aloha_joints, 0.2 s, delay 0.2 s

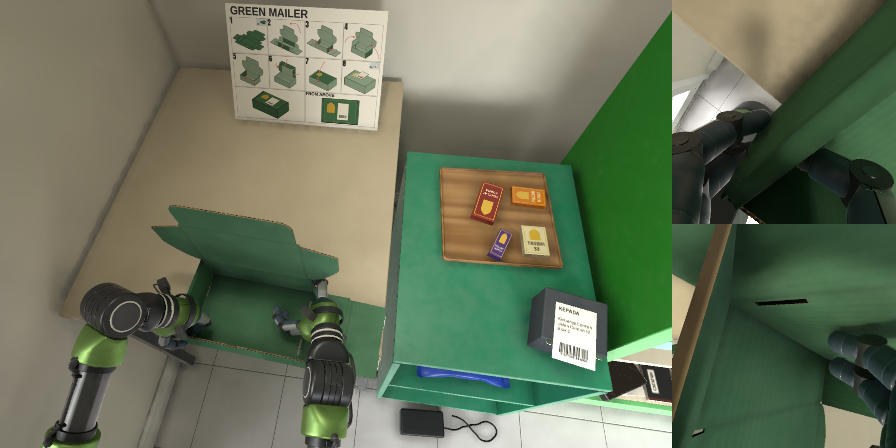R joints -2 3 92 20 -22 -145, 660 -101 34, 55 63 -56, -83 50 -25, 76, tips 0 -52 145, 12 40 145, -12 42 146. L joints -10 15 97 23 -89 138, 555 106 29, -8 12 -99, 54 -83 -14, 0, tips 0 -1 136, 12 -18 144, -12 -16 144. Torso joints 511. Base. Camera 391 -256 859, 49 9 -87, 12 -99 -4
[-0.181, 0.263, 1.698, 0.395, -1.560, 2.405, 0.00, 0.000, -0.001, 0.136, 0.012, -0.018, 0.144, -0.012, -0.016, 0.144, -0.035, 0.055, 1.613, 0.342, -0.389, -2.533, 0.60, 0.000, -0.052, 0.145, 0.012, 0.040, 0.145, -0.012, 0.042, 0.146, 0.511, 0.000, 0.000, 0.000]

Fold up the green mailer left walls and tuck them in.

[-0.166, 0.222, 1.748, 0.370, -1.473, 2.521, 0.00, 0.000, -0.006, 0.135, 0.012, 0.004, 0.137, -0.012, 0.006, 0.135, -0.048, 0.053, 1.566, 0.347, -0.328, -2.583, 0.59, 0.000, -0.048, 0.145, 0.012, 0.043, 0.146, -0.012, 0.042, 0.146, 0.510, 0.000, 0.000, 0.000]
